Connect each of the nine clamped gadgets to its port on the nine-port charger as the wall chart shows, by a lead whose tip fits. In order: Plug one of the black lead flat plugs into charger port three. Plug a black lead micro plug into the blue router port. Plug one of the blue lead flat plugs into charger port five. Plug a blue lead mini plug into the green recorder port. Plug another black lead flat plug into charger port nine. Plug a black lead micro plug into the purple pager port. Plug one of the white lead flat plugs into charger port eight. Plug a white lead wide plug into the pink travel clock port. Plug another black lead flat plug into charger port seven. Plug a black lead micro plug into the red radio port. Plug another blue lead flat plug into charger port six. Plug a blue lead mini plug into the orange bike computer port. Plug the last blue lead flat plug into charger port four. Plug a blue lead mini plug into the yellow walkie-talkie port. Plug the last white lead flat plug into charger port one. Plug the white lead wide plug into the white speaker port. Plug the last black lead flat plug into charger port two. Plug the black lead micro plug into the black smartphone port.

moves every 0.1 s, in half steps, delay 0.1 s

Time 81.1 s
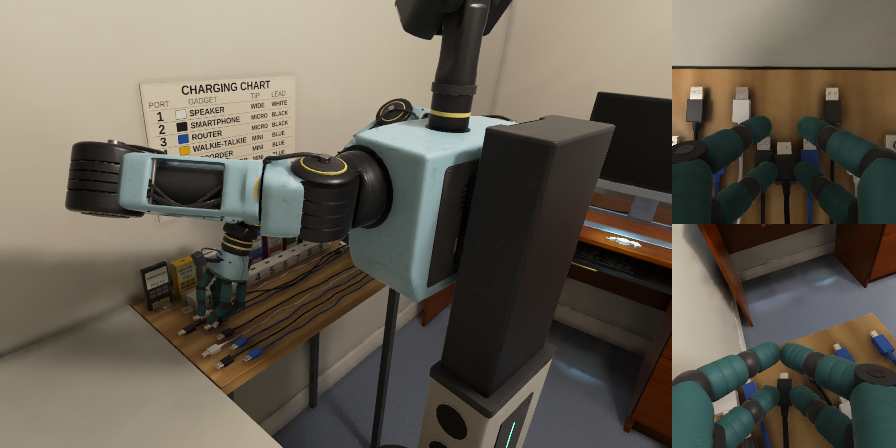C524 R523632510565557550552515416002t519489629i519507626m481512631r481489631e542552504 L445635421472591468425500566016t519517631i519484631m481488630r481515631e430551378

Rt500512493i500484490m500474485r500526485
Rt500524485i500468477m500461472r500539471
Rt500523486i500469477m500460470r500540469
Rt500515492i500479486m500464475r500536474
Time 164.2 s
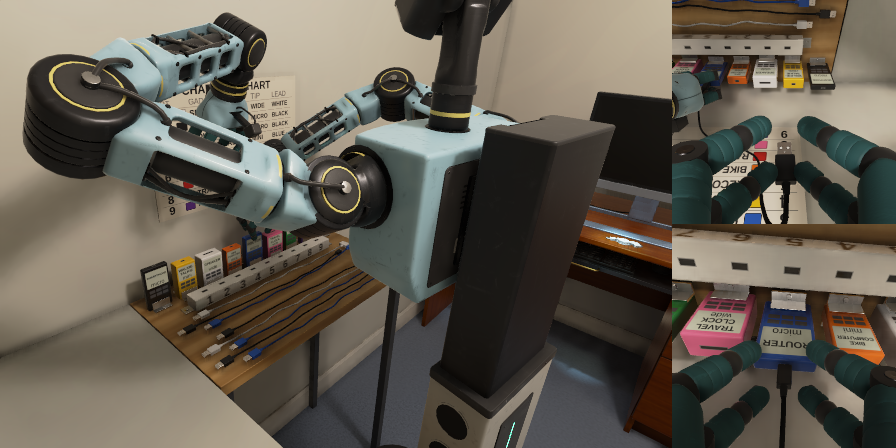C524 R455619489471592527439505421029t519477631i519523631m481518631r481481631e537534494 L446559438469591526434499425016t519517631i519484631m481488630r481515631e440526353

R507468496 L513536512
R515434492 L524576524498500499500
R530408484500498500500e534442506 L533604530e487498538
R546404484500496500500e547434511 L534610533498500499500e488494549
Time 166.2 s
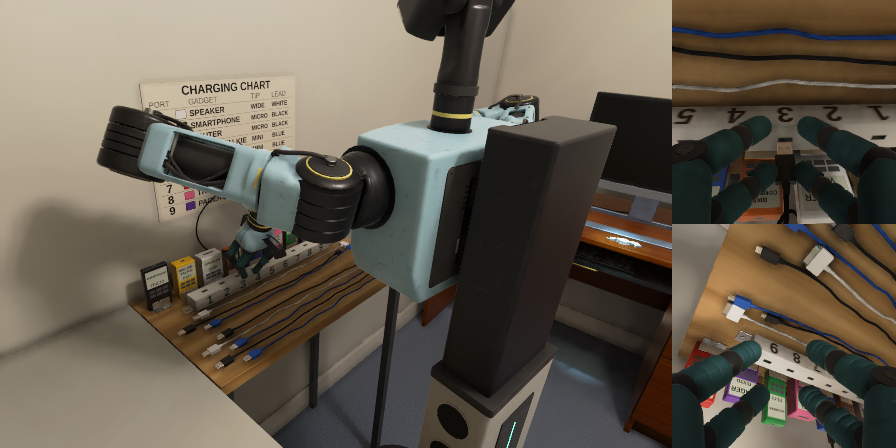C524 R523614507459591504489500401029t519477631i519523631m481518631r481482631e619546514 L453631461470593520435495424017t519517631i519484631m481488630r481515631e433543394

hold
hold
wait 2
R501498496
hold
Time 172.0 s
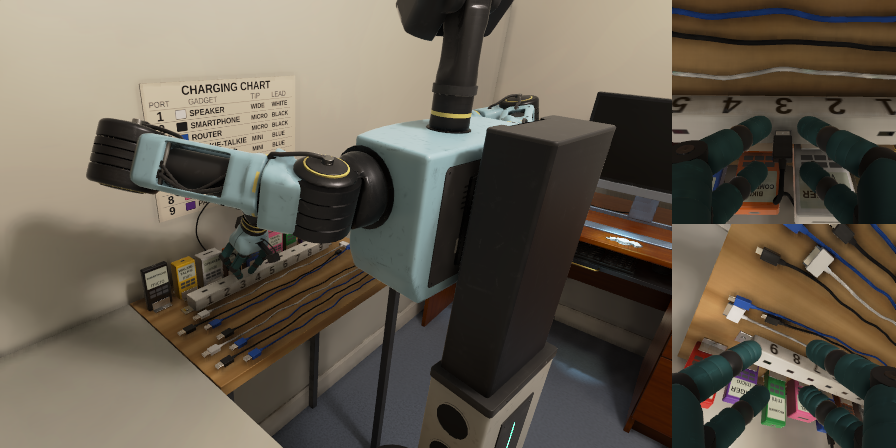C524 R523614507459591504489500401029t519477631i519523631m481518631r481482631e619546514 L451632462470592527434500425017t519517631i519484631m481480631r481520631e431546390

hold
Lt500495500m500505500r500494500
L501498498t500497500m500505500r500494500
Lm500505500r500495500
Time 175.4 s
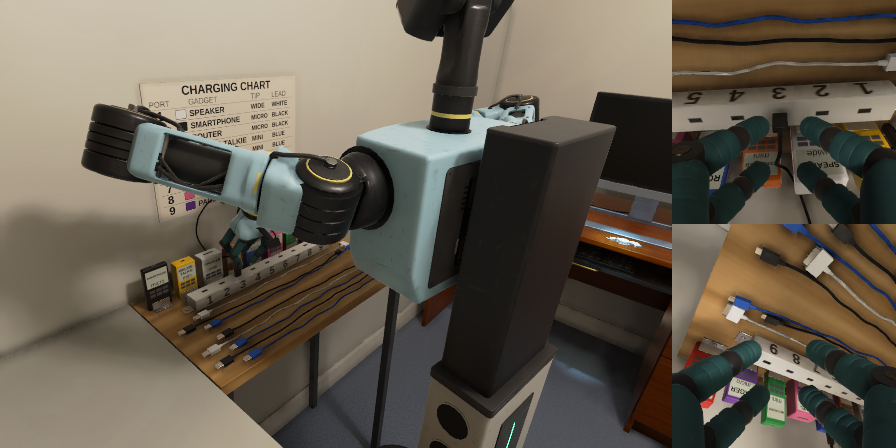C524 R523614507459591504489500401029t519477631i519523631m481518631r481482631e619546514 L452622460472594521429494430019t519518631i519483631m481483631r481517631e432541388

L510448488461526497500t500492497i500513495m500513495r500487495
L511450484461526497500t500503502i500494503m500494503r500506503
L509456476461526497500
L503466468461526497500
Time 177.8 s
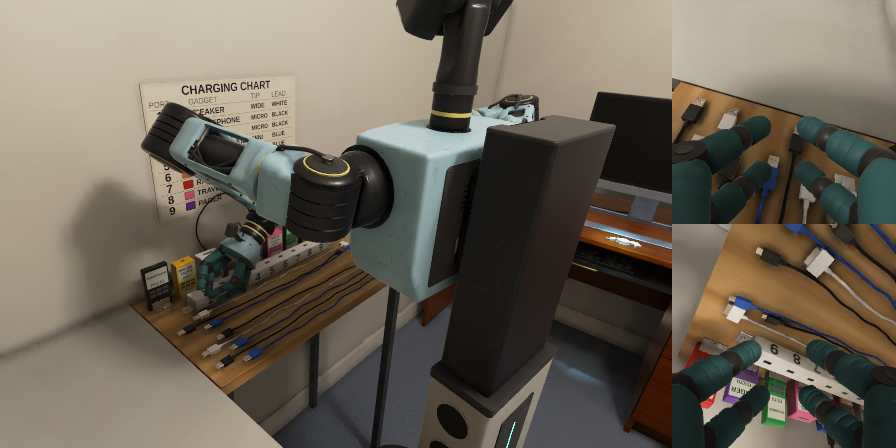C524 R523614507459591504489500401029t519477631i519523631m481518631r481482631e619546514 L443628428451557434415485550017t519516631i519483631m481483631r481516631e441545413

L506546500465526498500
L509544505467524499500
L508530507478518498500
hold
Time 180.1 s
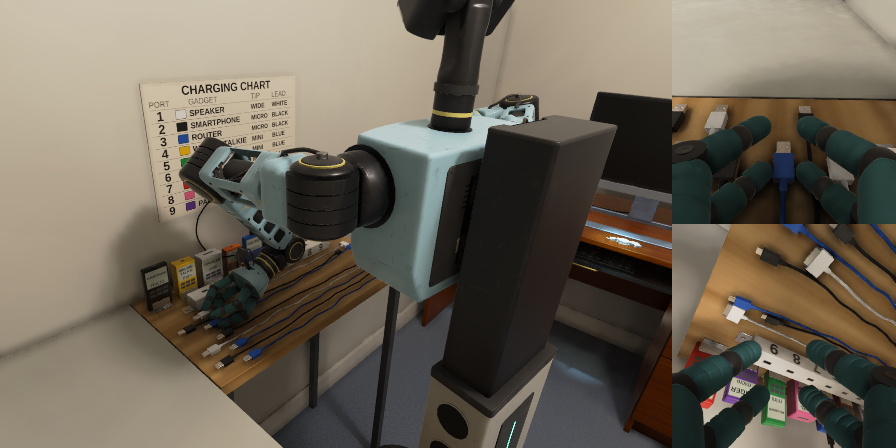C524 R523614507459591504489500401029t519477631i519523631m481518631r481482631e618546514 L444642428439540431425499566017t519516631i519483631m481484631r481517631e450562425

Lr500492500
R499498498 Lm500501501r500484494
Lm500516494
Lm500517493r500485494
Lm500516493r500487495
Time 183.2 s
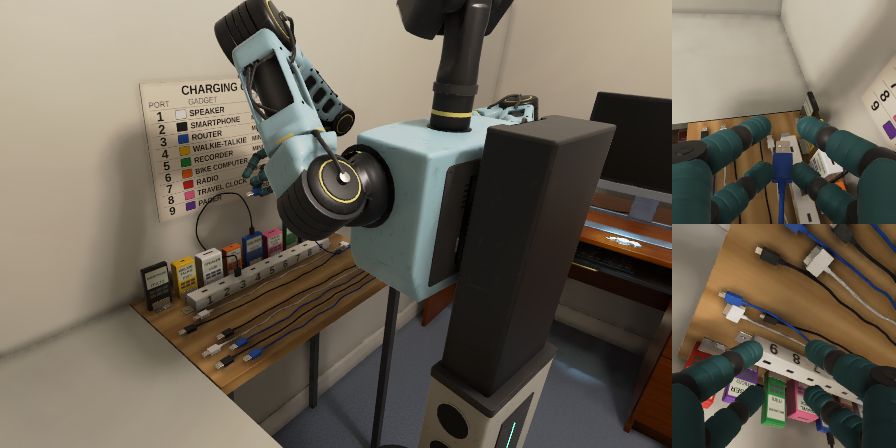C524 R522614507459591504489500401028t519478631i519522631m481522631r481478631e618546514 L463573455429557459443487581017t519516631i519483631m481485631r481512630e472505417

R496500493500498500500 L507376510511512497500e533450443
R477514464500492500500 L506382508511512499500e521462450
R453528432500482500500 L505392506511510499500e510474459
R435538408500476500500 L501404504508508500500e508482471
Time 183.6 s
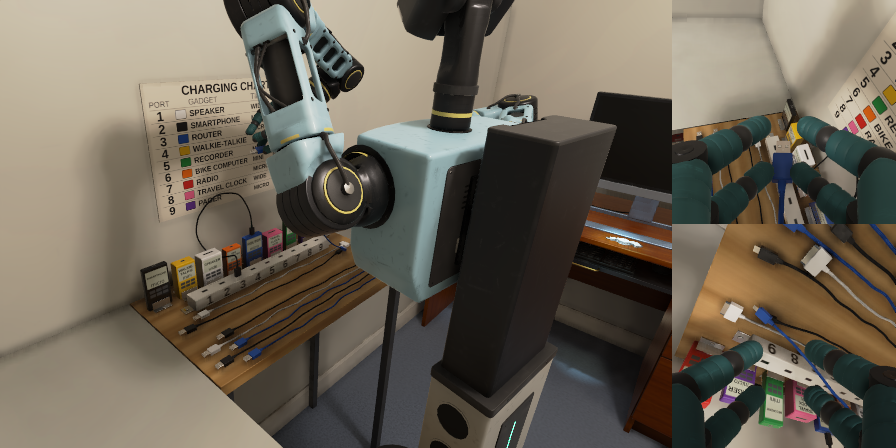C524 R521616504459591503492500400028t519478631i519522631m481522631r481478631e613545517 L466549458427561470450482585017t519516631i519483631m481485631r481512630e478494405

R429542400500474500500 L497414503e510488480
R429542398500474500500 L498424501e513492489
R429540398499472502500 L500430500e516492494
R430536403499474502500 L500438500e523492494
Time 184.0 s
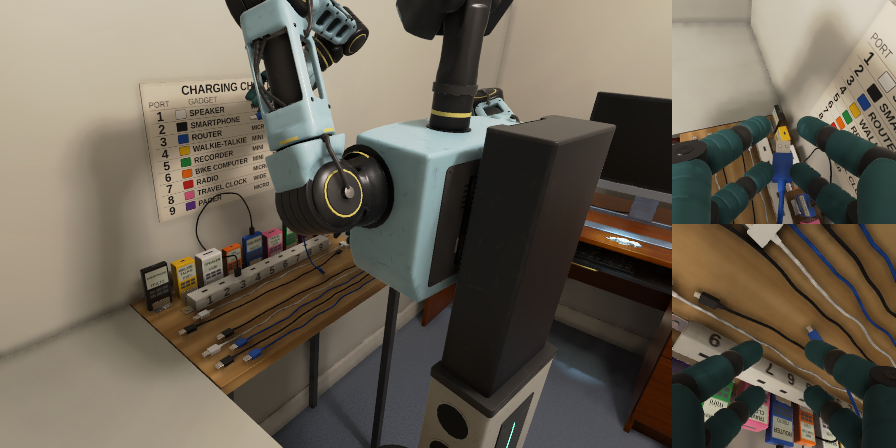C524 R510622490460592498505500400028t519478631i519522631m481522631r481478631e596544521 L465536459426562474452480586017t519516631i519483631m481485631r481512630e479492402

R431534409499474502500 L498446499e529490494
R441526425499480502500 L498452499e531490494
R455518441499484502500 L499458498e528492496
R475510464 L501472498e518494497
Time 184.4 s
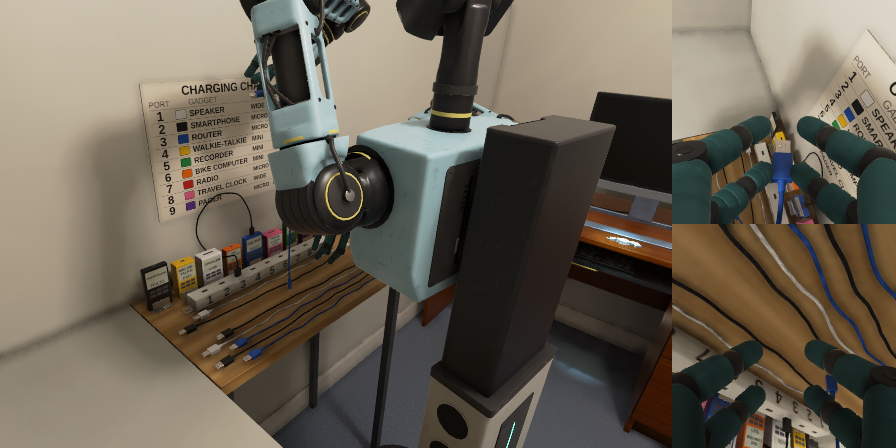C524 R498628475461592492520500402028t519478631i519522631m481522631r481478631e575547520 L465526460426562474452480585017t519516631i519483631m481485631r481512630e484491401

R489504482
hold
hold
hold
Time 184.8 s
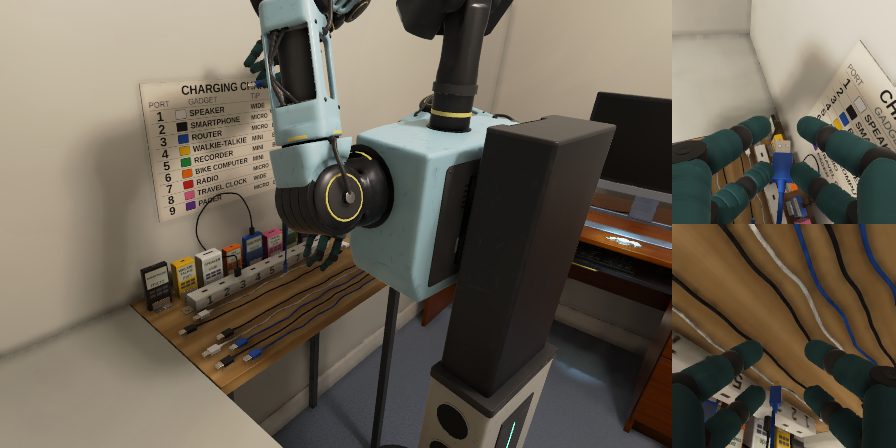C524 R494630470460591490523500403028t519478631i519522631m481522631r481478631e570548519 L465522460426562474452480585017t519516631i519483631m481485631r481512630e486490400

hold
hold
hold
hold
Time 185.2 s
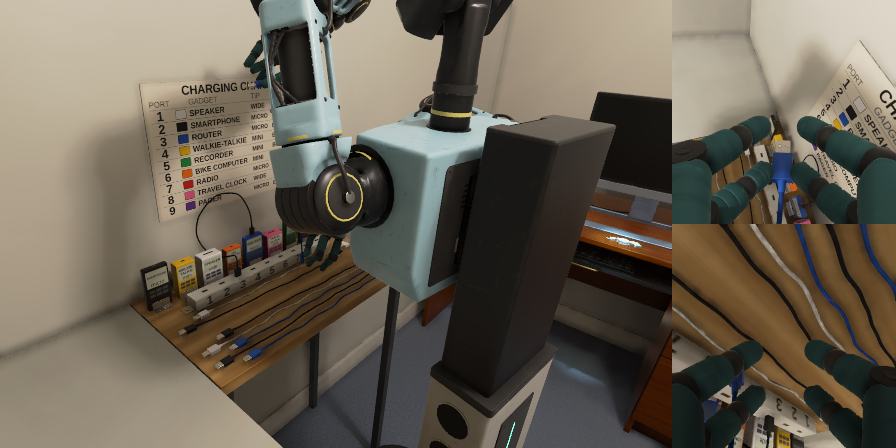C524 R494630470460591490523500403028t519478631i519522631m481522631r481478631e570548519 L465522460426562474452479585017t519516631i519483631m481485631r481512630e486490400

hold
hold
hold
hold
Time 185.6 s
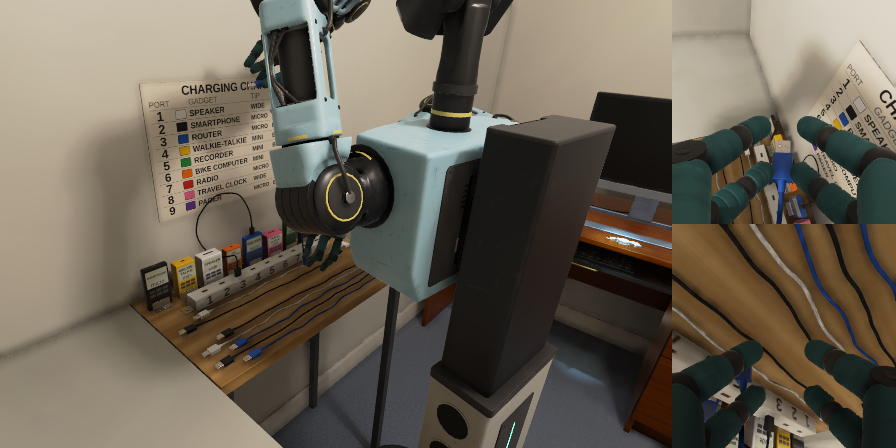C524 R494630470460591490523500403028t519478631i519522631m481522631r481478631e570548519 L465522460426562474452479585017t519516631i519483631m481485631r481512630e486490400

hold
hold
hold
hold
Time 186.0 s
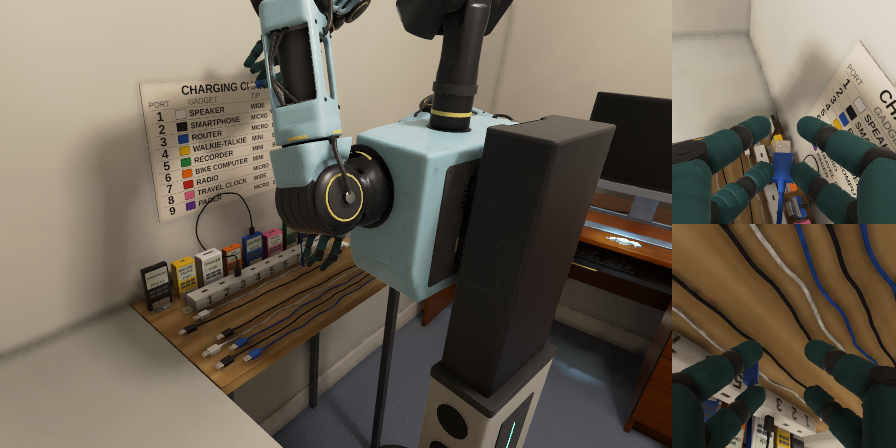C524 R494630470460591490523500403028t519478631i519522631m481522631r481478631e570548519 L465522460426562474452479585017t519516631i519483631m481485631r481512630e486490400

hold
hold
hold
hold
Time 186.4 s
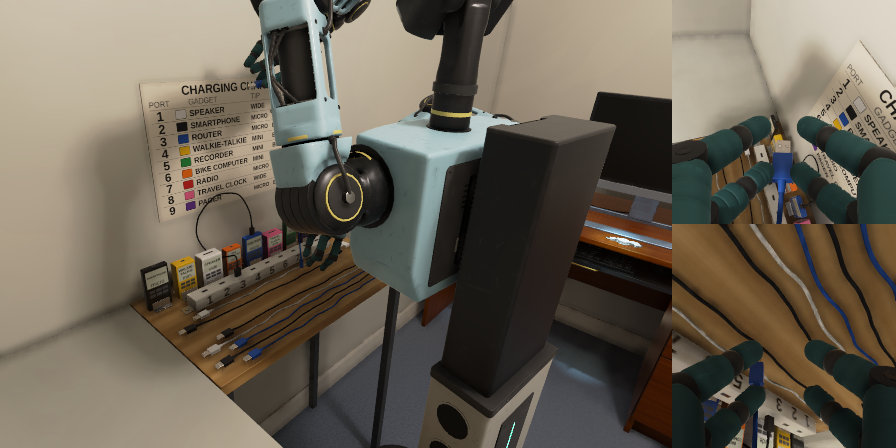C524 R494630470460591490523500403028t519478631i519522631m481522631r481478631e570548519 L465522460426562474452479585017t519516631i519483631m481485631r481512630e486490400

hold
hold
hold
hold
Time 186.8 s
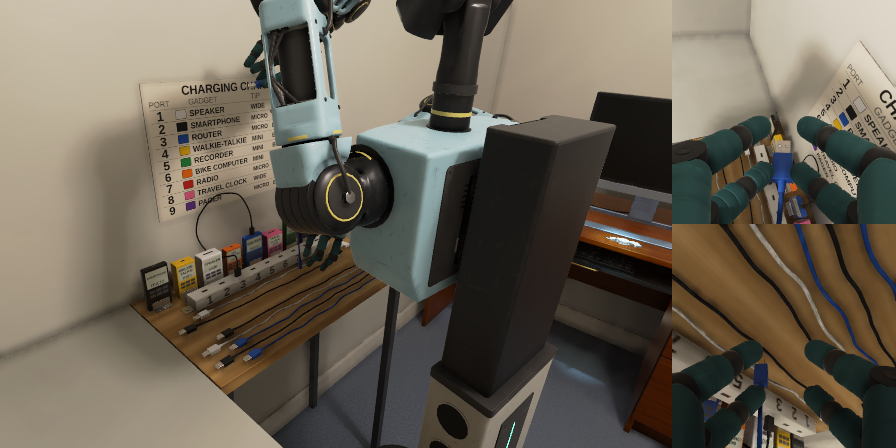C524 R494630470460591490523500403028t519478631i519522631m481522631r481478631e570548519 L465522460426562474452479585017t519516631i519483631m481485631r481512630e486490400

hold
hold
hold
hold
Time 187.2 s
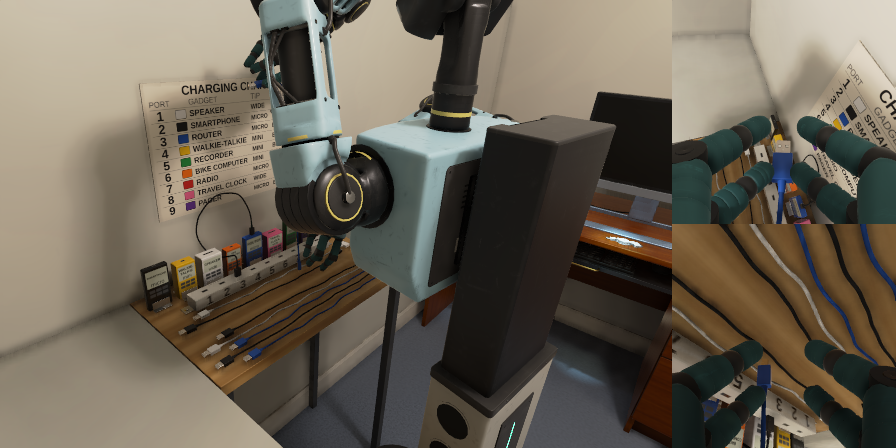C524 R494630470460591490523500403028t519478631i519522631m481522631r481478631e570548519 L465522460426562474452479585017t519516631i519483631m481485631r481512630e486490400

hold
hold
hold
hold
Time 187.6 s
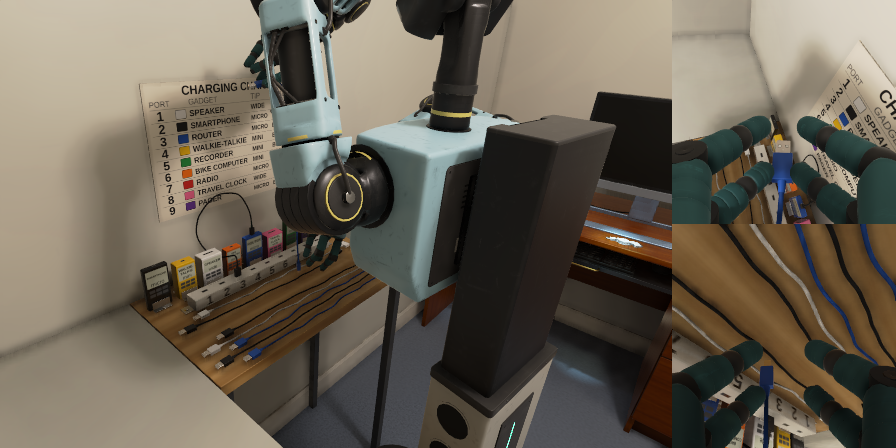C524 R494630470460591490523500403028t519478631i519522631m481522631r481478631e570548519 L465522460426562474452479585017t519516631i519483631m481485631r481512630e486490400

hold
hold
hold
hold
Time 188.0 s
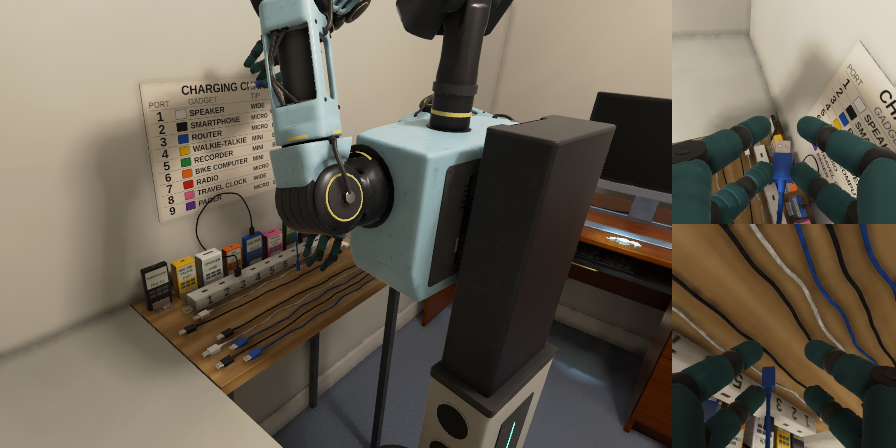C524 R494630470460591490523500403028t519478631i519522631m481522631r481478631e570548519 L465522460426562474452479585017t519516631i519483631m481485631r481512630e486490400

hold
hold
hold
hold
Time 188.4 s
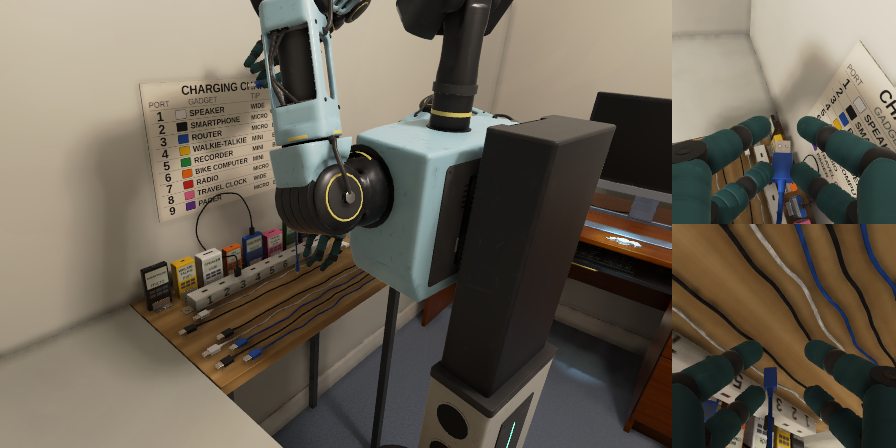C524 R494630470460591490523500403028t519478631i519522631m481522631r481478631e570548519 L465522460426562474452479585017t519516631i519483631m481485631r481512630e486490400

hold
hold
hold
hold
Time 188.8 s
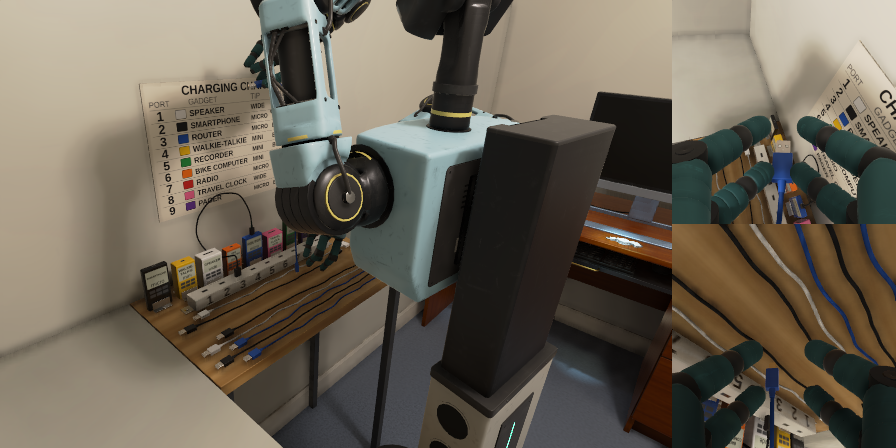C524 R494630470460591490523500403028t519478631i519522631m481522631r481478631e570548519 L465522460426562474452479585017t519516631i519483631m481485631r481512630e486490400

hold
hold
hold
hold
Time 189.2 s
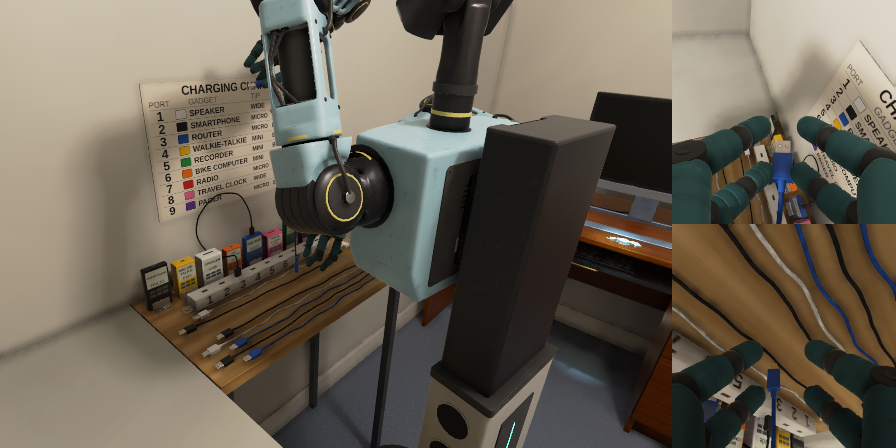C524 R494630470460591490523500403028t519478631i519522631m481522631r481478631e570548519 L465522460426562474452479585017t519516631i519483631m481485631r481512630e486490400

hold
hold
hold
hold
hold
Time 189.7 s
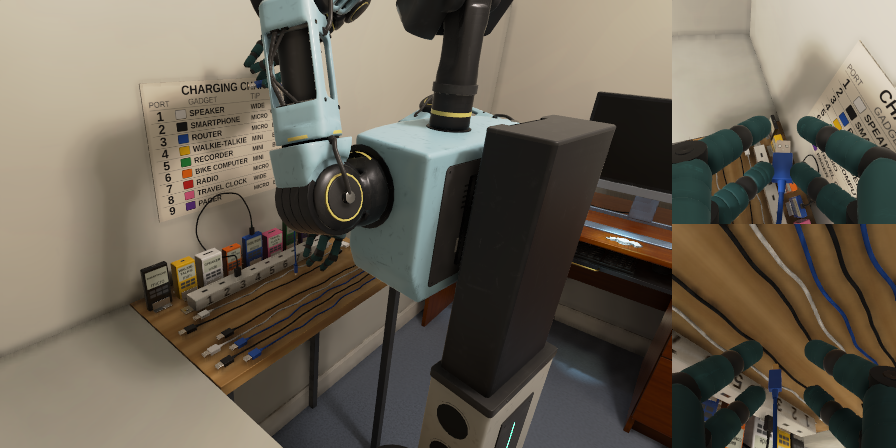C524 R494630470460591490523500403028t519478631i519522631m481522631r481478631e570548519 L465522460426562474452479585017t519516631i519483631m481485631r481512630e486490400

hold
hold
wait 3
R484510499
R466520501
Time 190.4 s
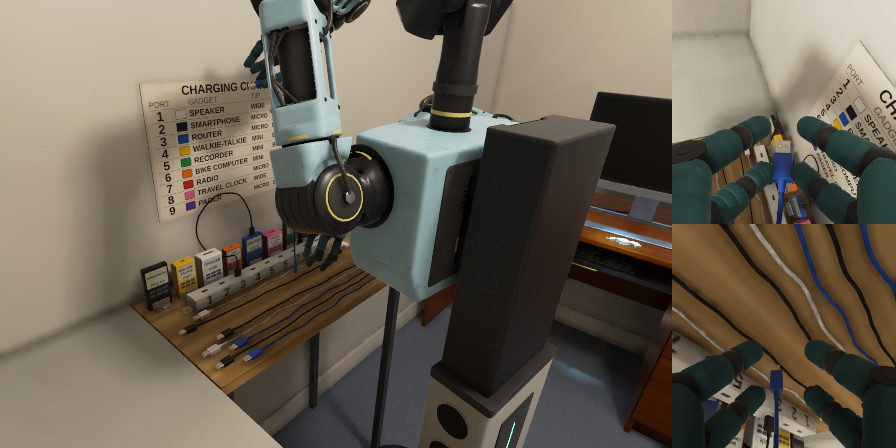C524 R494630470460591490523500403028t519478631i519522631m481522631r481478631e570548519 L465522460426562474452479585017t519516631i519483631m481485631r481512630e486490400

R459522498
R464514496
R478506496
R491500495
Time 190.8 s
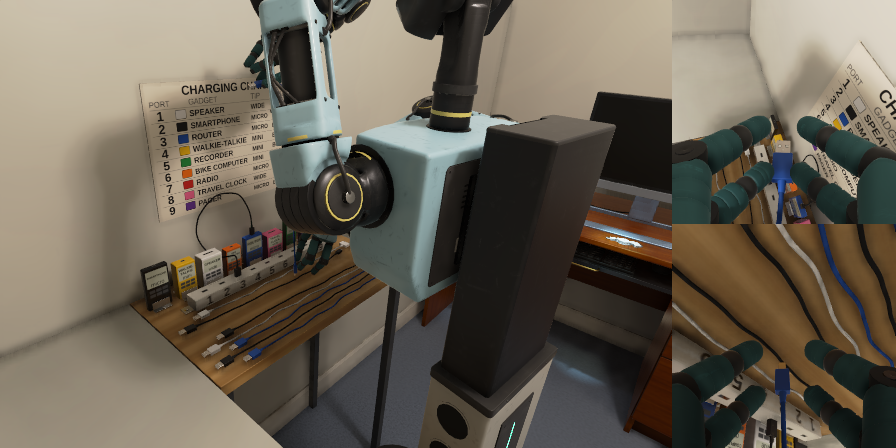C524 R488633470460591490524500403028t519478631i519522631m481522631r481478631e565550518 L465522460426562474452479585017t519516631i519483631m481485631r481512630e486490400

hold
hold
hold
hold
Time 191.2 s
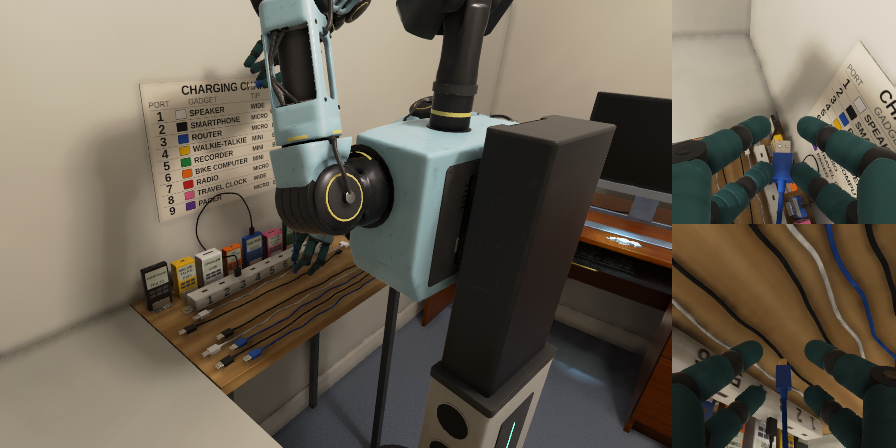C524 R487633470460591490523500403028t519478631i519522631m481522631r481478631e564551517 L465522460426562474452479585017t519516631i519483631m481485631r481512630e486490400

hold
hold
R501500498
R499500498
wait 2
R501500498
hold
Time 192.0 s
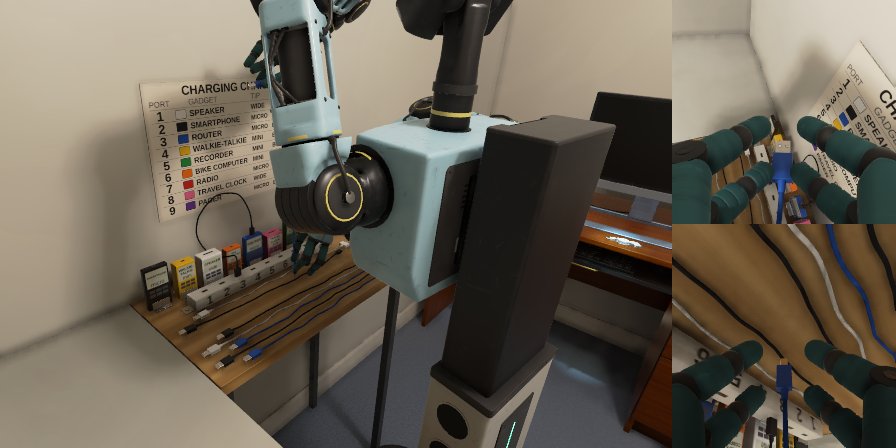C524 R486633470460591490523500403028t519478631i519522631m481522631r481478631e564551517 L465522460426562474452479585017t519516631i519483631m481485631r481512630e486490400

hold
Rm500490500r500511499
hold
Rm500490500r500511499
Rm500489498r500511498
Rm500491498
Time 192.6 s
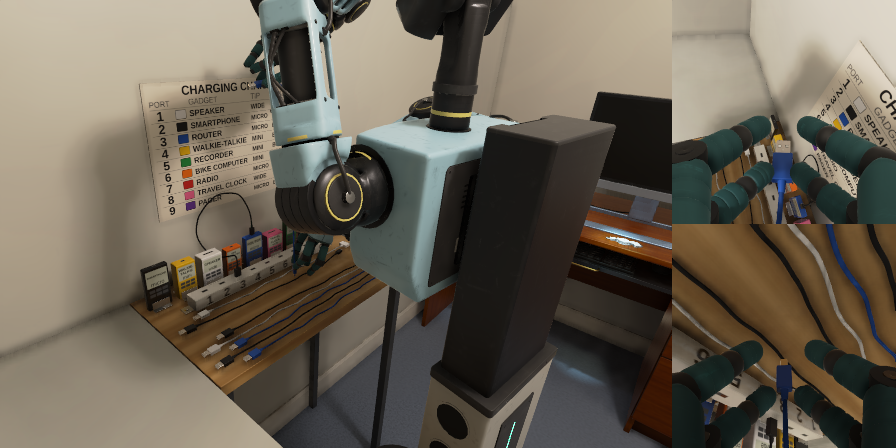C524 R486633470460591490523500403028t519478631i519522631m481514631r481488630e564551517 L465522460426562474452479585017t519516631i519483631m481485631r481512630e486490400

hold
Rm500491498r500507498
Rm500488496r500510497
Rm500487495r500513495
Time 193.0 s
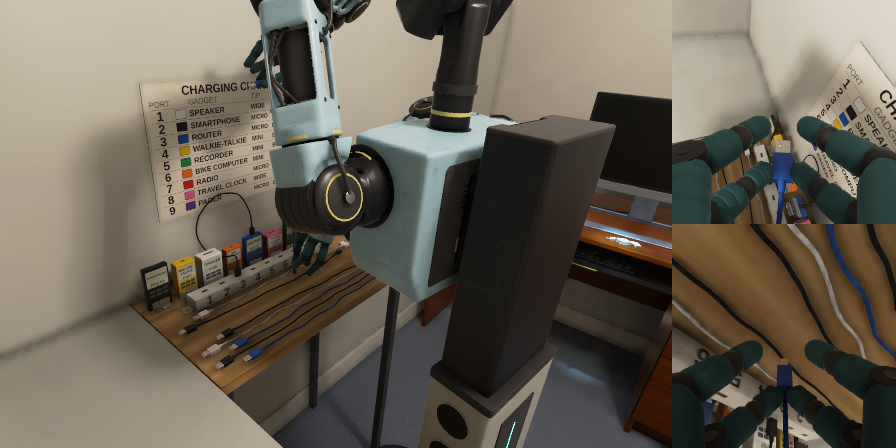C524 R486633470460591490523500403028t519478631i519522631m481509631r481492630e564551517 L465522460426562474452479585017t519516631i519483631m481485631r481512630e486490400

Rm500485493r500514494
Rm500484492r500516492
hold
hold
R508486507500510500500 L501508496511488497500
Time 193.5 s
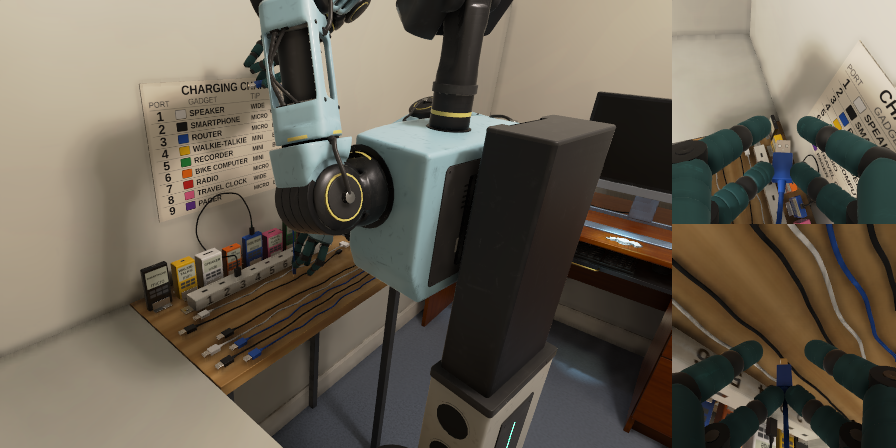C524 R486633470460591490523500403028t519478631i519522631m481509631r481492631e564551517 L465522460426562474452479585017t519516631i519483631m481485631r481512630e486490400

R519472514501518498500 L499516496521478493500
R525462522501526498500e527474508 L500524494529470492500
R527462522499528498500 L500526494531468492500
R525462522499528498500 L502526494531468492500
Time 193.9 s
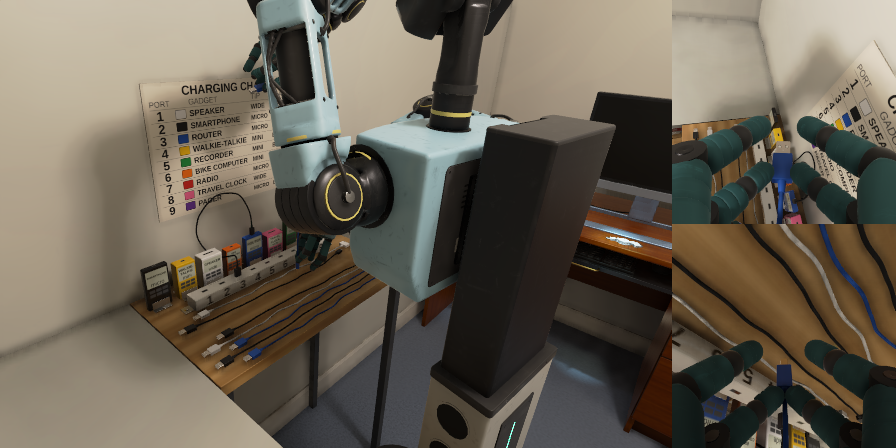C524 R489630472460591494515500401028t519478631i519522631m481509631r481492631e567549518 L465525459431566473443473578017t519516631i519483631m481485631r481512630e485490400

R525462522499528498500 L501524496531468492500e493502494
R524460524501528498500 L501524496531468492500
R526462524501528498500 L501524496531468492500e481504493
R524462524501528498500 L502526494531468492500e467506492
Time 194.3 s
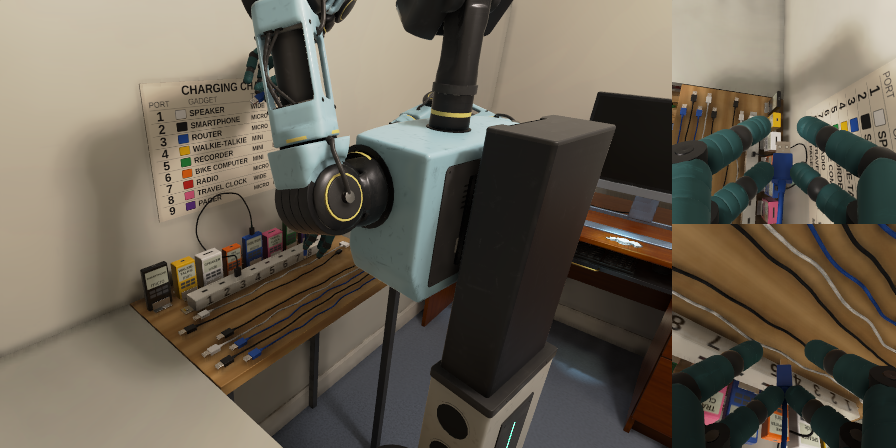C524 R493623477460592500498499400028t519478631i519522631m481509631r481492631e572545519 L465530459439575473428463559017t519516631i519483631m481485631r481512630e483490399

R522462525499528498500 L501528496531468492500e465506492
R522462525499528496500 L501528496531468492500e463508489
R521462527499528496500 L501526496532468490500e462510489
R519464526501528498500 L503526497532468490500e465508486
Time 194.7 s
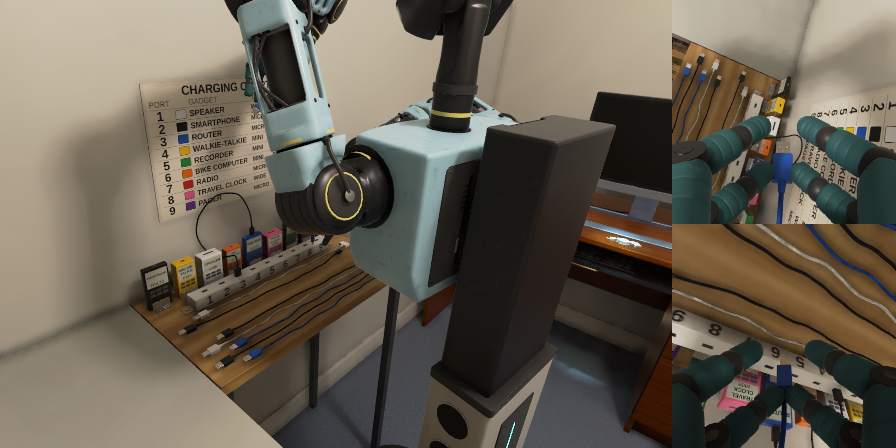C524 R498616482462592506481498402028t519478631i519522631m481509631r481492631e578541520 L466535459447582477417457536017t519516631i519483631m481485631r481512630e478491397

R516466530501528498500 L503526497531468492500e463510485
R513470535499528498500 L503526497531468492500e463512485
R506472537499528498500 L502528499531468492500e465512484
R493478540499528498500 L502528499531468492500e464512481
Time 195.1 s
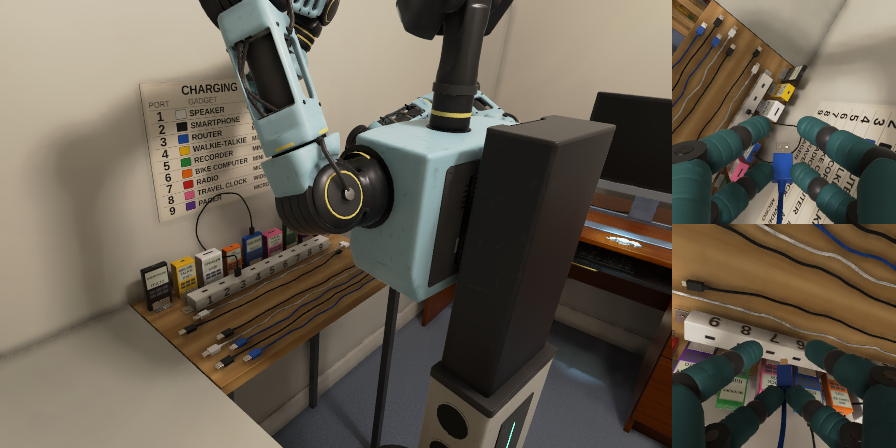C524 R501610487465593512464498407028t519478631i519522631m481509631r481492631e582539520 L466540459455588484411456511017t519516631i519483631m481485631r481512630e472492394

R482482541501528498500 L502526499531468492500e464514481
R472488538501528498500 L504526499532468490500e464514479
R467490536501528498500 L502526499530468490500e464516479
R461492533501528498500 L502528499530468490500e462518481
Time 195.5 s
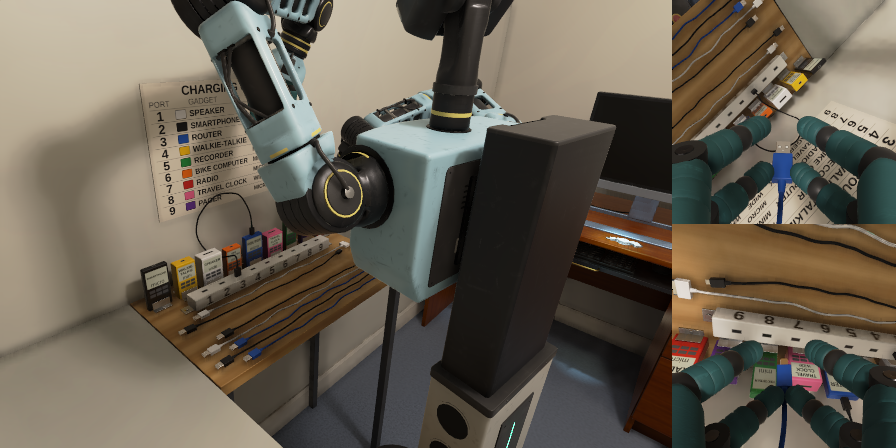C524 R498607495468593517449498414028t519478631i519522631m481509631r481492631e582537519 L467545460462592493409461485017t519516631i519483631m481485631r481512630e466495390

R459492534501526498500 L504528499531468492500e459522482
R452494538501518498500 L504528501531468492500e459524482
R448498543 L504526501531468492500e468520480
R445504547 L503526503531468492500
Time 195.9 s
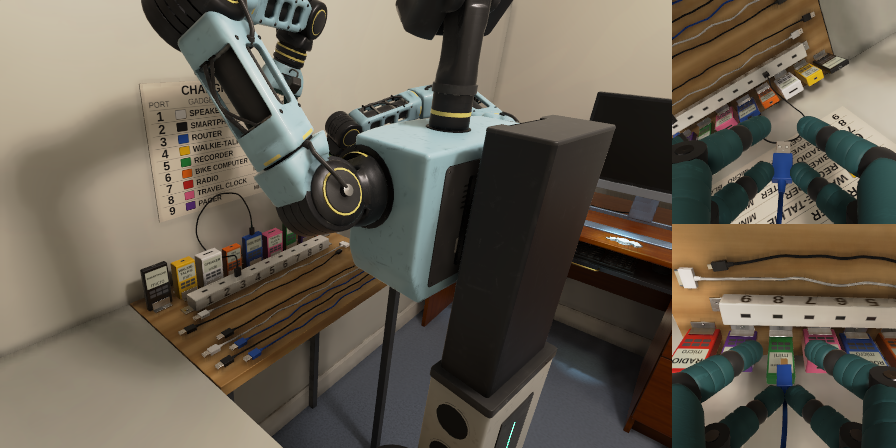C524 R491606501473594521436499423028t519478631i519522631m481509631r481492631e575537518 L467550460467594503413471461017t519516631i519483631m481485631r481512630e459498387

R447510545 L505526504531468492500e477516479
R455516539501500502500 L505526504531468492500e472520482
R464520531 L506526502531468492500
R475522522 L505526504531468492500
